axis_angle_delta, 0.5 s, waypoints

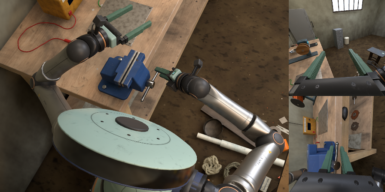R 437 141 932, 31 77 -56, -7 -56 -82, 22. L 465 212 1194, 90 -39 -19, -40 -92 -3, 80. Camera -112 -186 2019, 36 28 -89, 43 -90 -11

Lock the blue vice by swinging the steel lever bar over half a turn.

right position: 0.3 1.2 -1.0; rotation: -0.16 -0.95 0.28 0.3; gripper: 1.0
left position: 0.0 0.0 0.0; rotation: 0.11 -0.49 -0.87 0.1
